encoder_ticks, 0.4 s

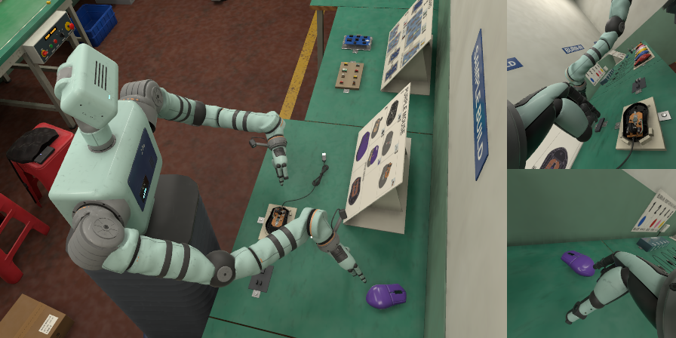R joints 53 6 -38 50 21 -91 145, 638 -107 70, 38 18 -91, 41 -91 -1, 61, tips 13 -11 103, 13 89 104, 5 36 62. L joints 13 38 -14 95 123 -71 -46, 421 167 118, 7 -55 -83, -31 78 -54, 0, tips 18 -37 68, 15 -40 104, 5 -36 62. Torso joints 325. Base. Camera 529 -684 1238, -14 62 -77, 99 7 -13
2656,2122,1619,2614,2286,1017,3694,61,13,-11,103,13,89,104,5,36,62,2199,2480,1883,3132,3447,1236,1530,0,18,-37,68,15,-40,104,5,-36,62,325,0,0,2048

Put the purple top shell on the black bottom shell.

2651,2139,1655,2713,2312,923,3695,60,13,-10,103,13,90,104,5,36,63,2207,2512,1899,3197,3444,1245,1590,0,19,-37,67,15,-40,104,5,-36,63,298,0,0,2048
